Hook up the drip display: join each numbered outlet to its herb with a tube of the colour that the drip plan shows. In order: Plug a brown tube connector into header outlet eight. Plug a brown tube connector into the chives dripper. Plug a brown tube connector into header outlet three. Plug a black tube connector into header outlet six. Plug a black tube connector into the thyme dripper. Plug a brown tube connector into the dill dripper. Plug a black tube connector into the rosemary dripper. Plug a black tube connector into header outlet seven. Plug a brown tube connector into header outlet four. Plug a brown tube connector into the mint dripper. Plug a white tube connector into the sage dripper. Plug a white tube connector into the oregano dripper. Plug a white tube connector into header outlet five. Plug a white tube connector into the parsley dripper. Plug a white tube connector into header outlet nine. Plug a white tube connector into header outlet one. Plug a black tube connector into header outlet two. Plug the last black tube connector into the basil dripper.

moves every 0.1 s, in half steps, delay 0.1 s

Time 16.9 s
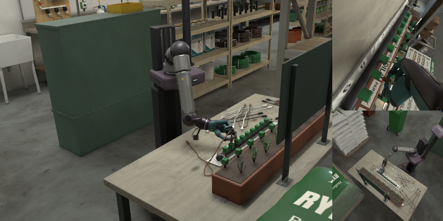C522 R573692618549524416586502551000t518536606i518557608m506545562r490543556l478542551e516598687

R498520502
R498522502
R498520502502500500500
R496518502
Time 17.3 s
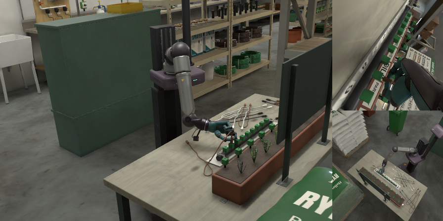C522 R573693618549524416586502551000t517536606i518557608m506545562r490543556l478542551e516600687

R496518504502502498500
R496512504
R496512506
R496512506502500500500
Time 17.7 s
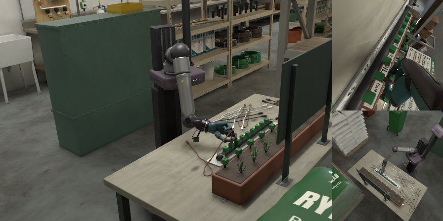C522 R573695618549524416586500550000t517536606i518557608m506545562r490543556l478542551e516601687

hold
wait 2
R496506506
R496500506t503512494i503486491
Rt501504498i501495497
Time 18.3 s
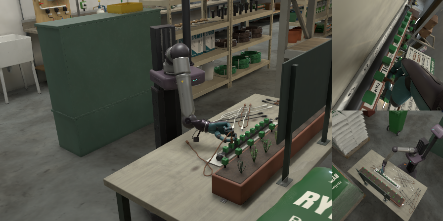C522 R573695618549524416586500550000t517536606i518557608m506545562r490543556l478542551e516601687

Rt500499500i500501500
R496500504t500497501i500503500
Rt500495501i500505499
Rt500494500i499506499m500499505r500499504l500498504
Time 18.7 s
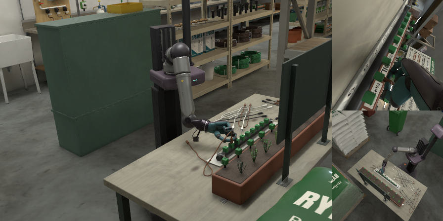C522 R572695619549525416586500550003t517534606i518559608m506545562r490543556l478542551e515600687

Rt500497500m500498507r500499503l500499503
Rm500499508r500498507l501498506
R498498504t501501500i500500501m500500506r500499504
R493498511m500500505l500500503
